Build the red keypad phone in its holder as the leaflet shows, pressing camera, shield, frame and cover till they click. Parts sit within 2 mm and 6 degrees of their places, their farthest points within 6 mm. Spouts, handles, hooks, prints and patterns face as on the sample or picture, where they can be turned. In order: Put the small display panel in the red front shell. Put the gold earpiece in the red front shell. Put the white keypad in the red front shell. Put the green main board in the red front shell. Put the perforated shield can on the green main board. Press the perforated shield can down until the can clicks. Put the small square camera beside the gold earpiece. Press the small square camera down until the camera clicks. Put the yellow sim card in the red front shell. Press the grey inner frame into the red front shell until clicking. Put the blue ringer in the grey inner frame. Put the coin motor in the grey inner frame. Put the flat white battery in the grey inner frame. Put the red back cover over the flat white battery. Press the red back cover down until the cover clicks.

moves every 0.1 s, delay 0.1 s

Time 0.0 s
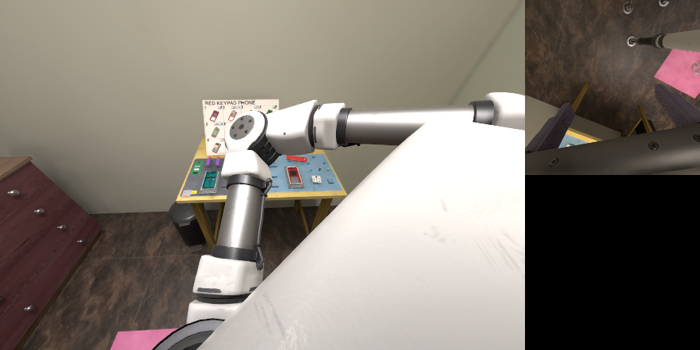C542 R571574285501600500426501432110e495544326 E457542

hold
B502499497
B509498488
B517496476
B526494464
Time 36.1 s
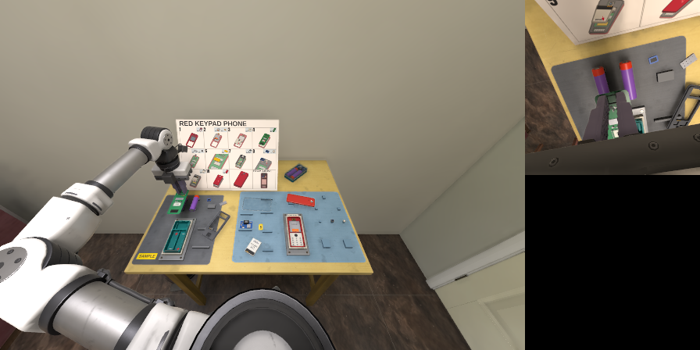C543 R425623363500600501600500500012e412571273 E500543

R555497490
R555499490
R554500489e503501510
R554500489
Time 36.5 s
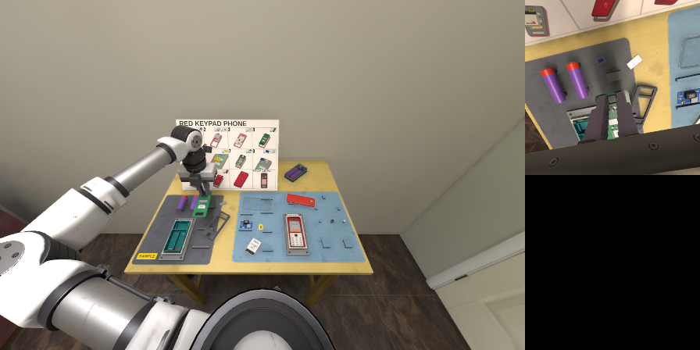C543 R449622358500600501600500500012e413568274 E500543

R554500490
R554500490
R554500490
R554500490
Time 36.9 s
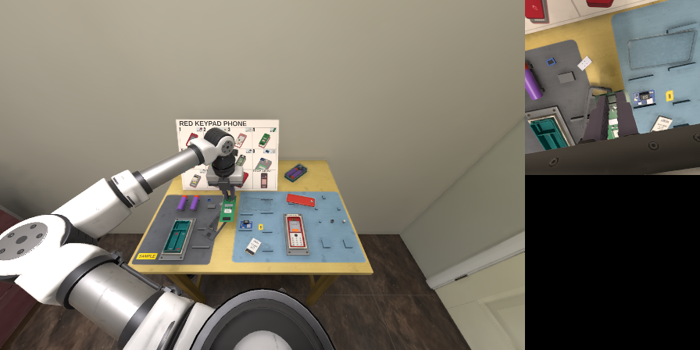C543 R472622353500600501600500500012e415567281 E500543

R554500489
R554500489
R553503490500501500500e520499533
R553507490e523502535
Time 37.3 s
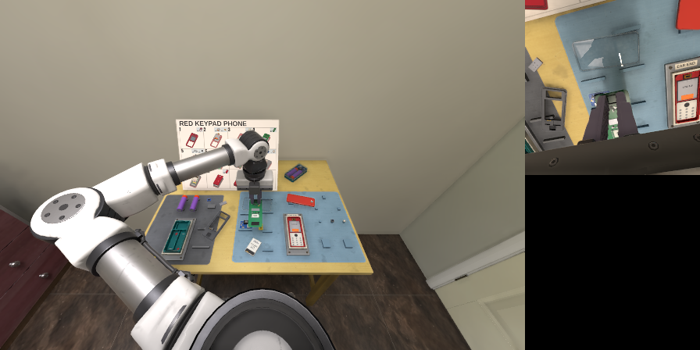C543 R496622349500600501600500500012e422565293 E500543

R554517490e525506536
R553526490e529511537
R547531490
R539530492
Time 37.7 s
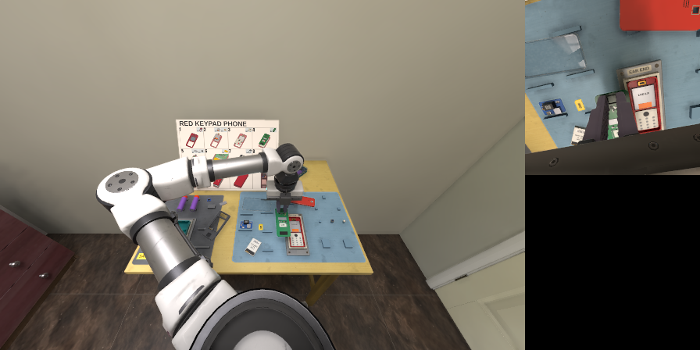C543 R519631344500600501600500500012e433567309 E500543

R526520495
R514510497
R505504499
hold
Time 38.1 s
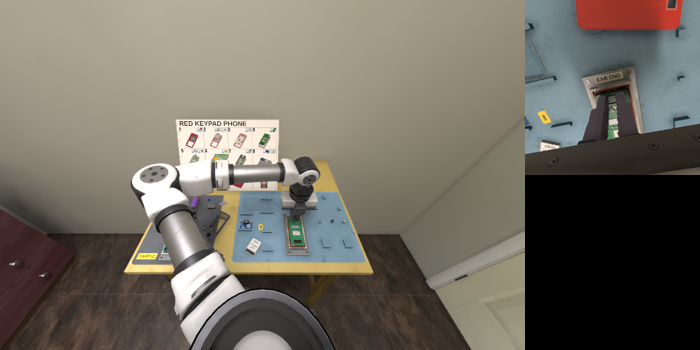C543 R529639342500600501600500500012e442571318 E500543

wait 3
R500500500
R500501500
R500502500
R500503500
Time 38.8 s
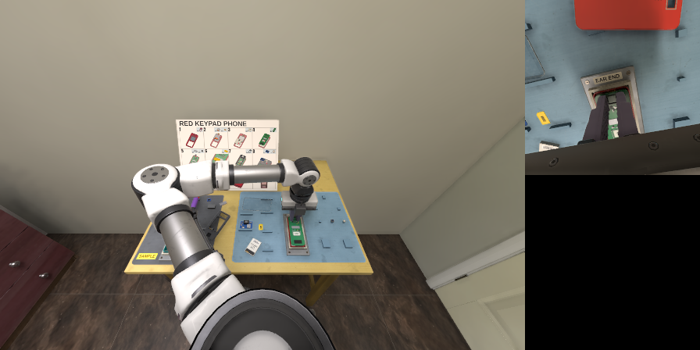C543 R529639342500600501600500500012e442572318 E500543

R500503500
R500503500
R500503500
R500502500500500500505
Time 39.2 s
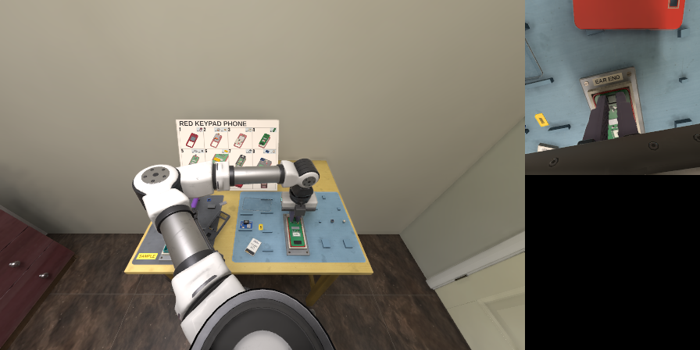C543 R529640342500600501600500500012e442572318 E500543

R500501500
hold
hold
hold
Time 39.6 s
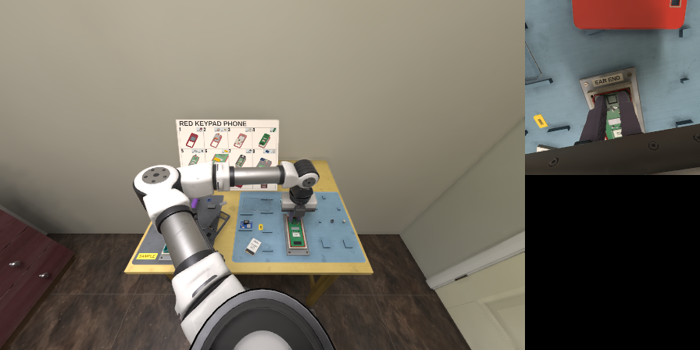C543 R529641342500600501600500500017e442573318 E500543

hold
R500498500
R500496500
R499491501500501500500
R497486501500502500506
R488484504500506500500
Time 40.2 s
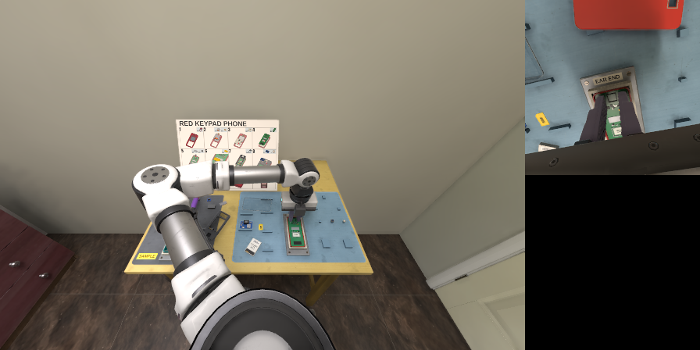C543 R529639342500600501600500499017e442572318 E500543

R477485507500511500500
R465490511500517500500
R456494514500521500500
R451498515499523500500
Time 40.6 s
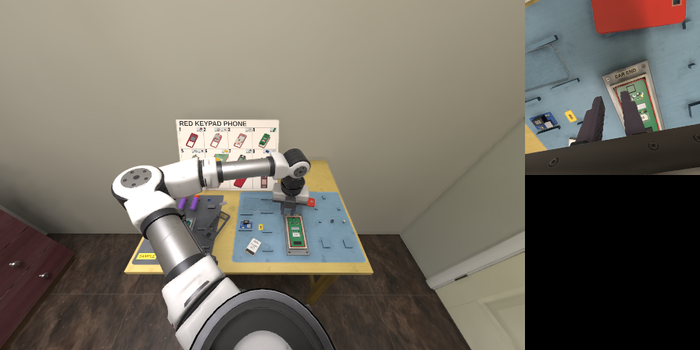C543 R519633345500600501599500483023e435569311 E500543

R450500515499525500500
R449500515500525500500e478507471
R450500515500525500500
R450502516500525500500
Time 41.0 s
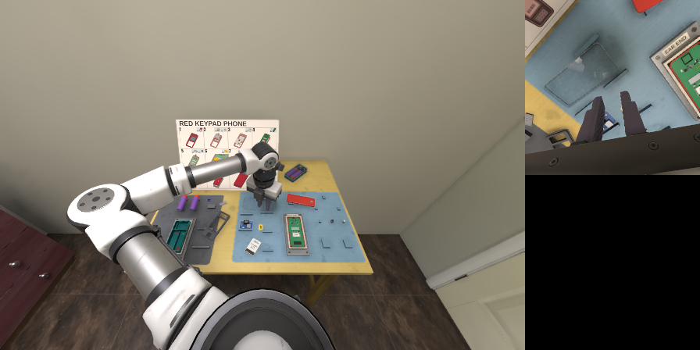C543 R498632352500600500586500450023e424571298 E500543

R449503516500525500500
R449507515500525500500
R451511515500524501500
R456513514500522501500
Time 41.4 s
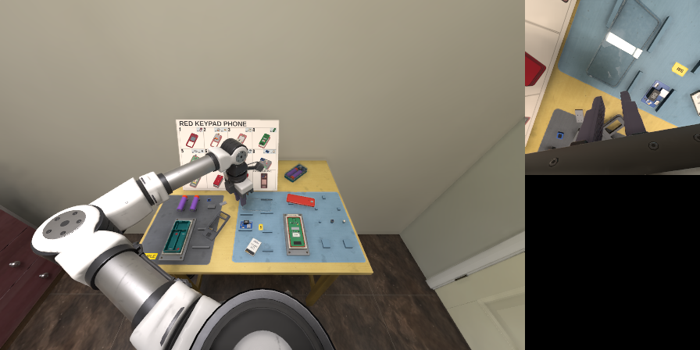C543 R476634359501600500562499422023e418573288 E500543

R463511512500519500500
R476508508500512500500
R488504504500506500500
R495501501
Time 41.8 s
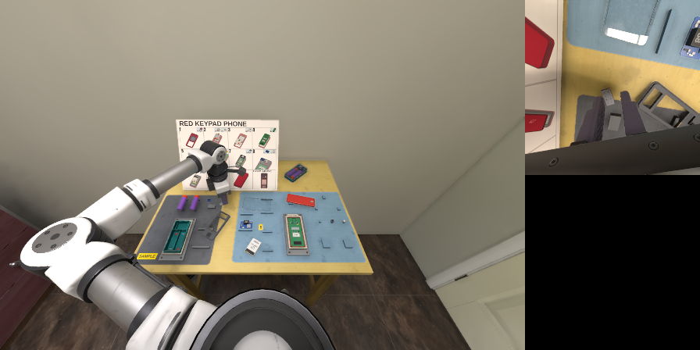C543 R460638364500600500539499408023e416575285 E500543

R498500500501501501500
hold
R501500500500500500500
hold
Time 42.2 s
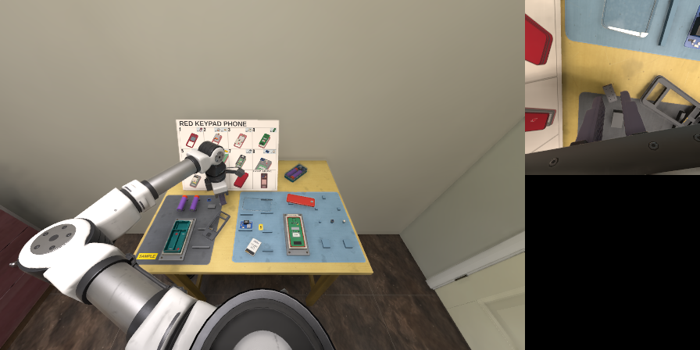C543 R458639364500600500537500407023e416575284 E500543

hold
R499503501500496500500
R499505502501493500500
R499506502501492500500
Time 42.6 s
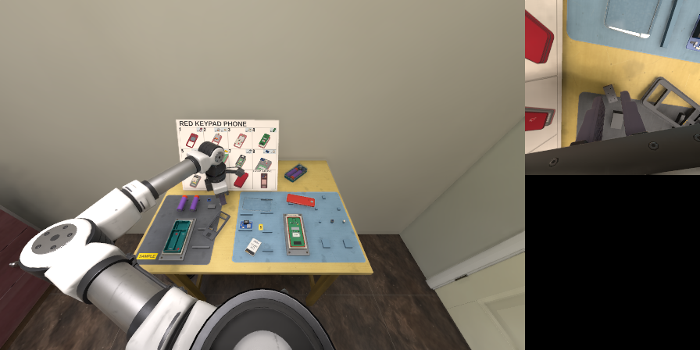C543 R458640364500600500541500409023e416576284 E500543

R499507501500493500500
R499509501500495500500
R500510501
R500508500
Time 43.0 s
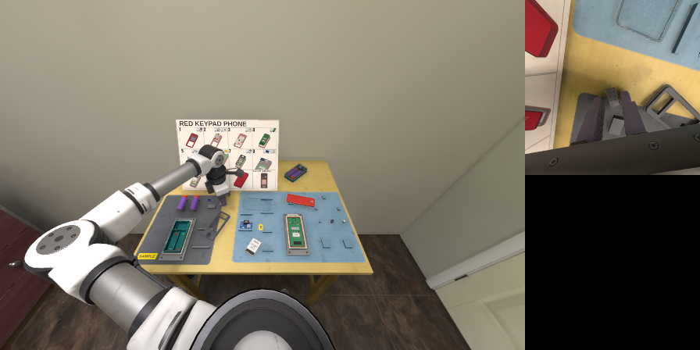C543 R458643365500600501549501413023e416577284 E500543

R500504500
R500502500
hold
R500500500500500500489
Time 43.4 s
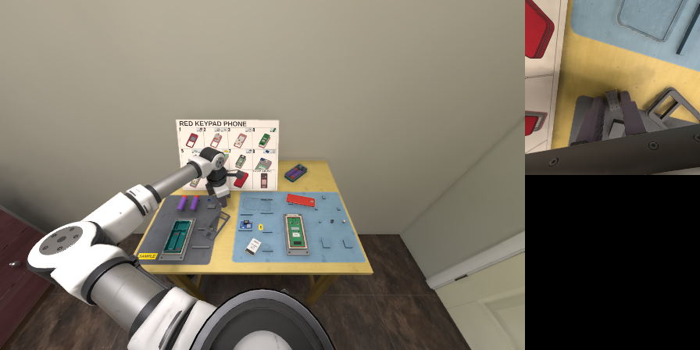C543 R458645365500600501548501413023e416578285 E500543

hold
hold
hold
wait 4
R500498500
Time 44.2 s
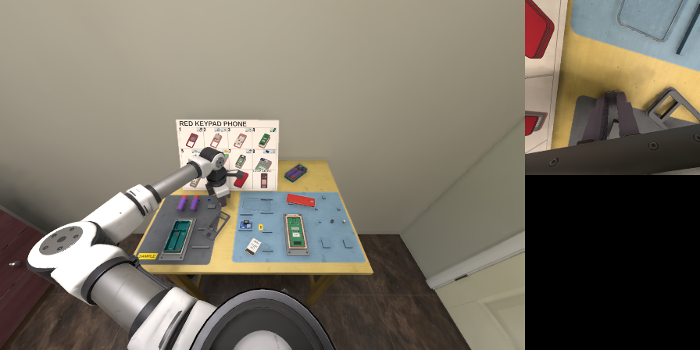C543 R458645365500600501548501413014e416578285 E500543

R501494499
R503487498500501500500
R507480496500502500500
R518477489500504500500
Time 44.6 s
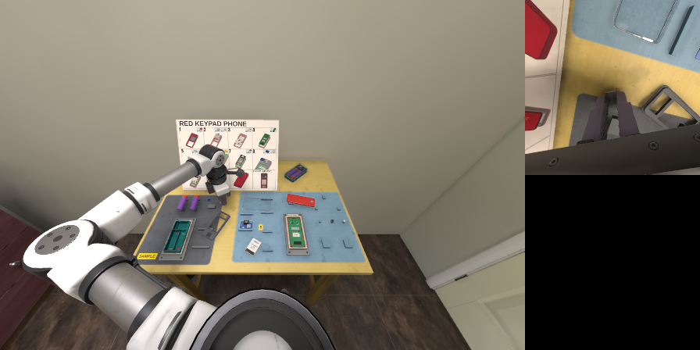C543 R459641364500600501548501412014e416577284 E500543

R531478480500506500500
R540484474500508500500
R546491471500509500500
R548497470499510500500
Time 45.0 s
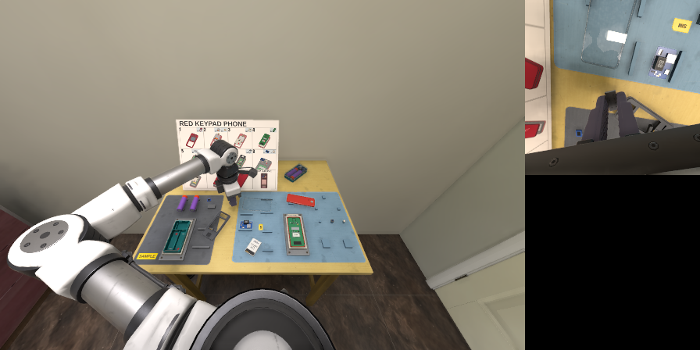C543 R473633355500600501539501408014e416572284 E500543

R548499470499510500500
R549500470500510499500
R548500470500510499500e512502521
R548501470499510500500e513502525
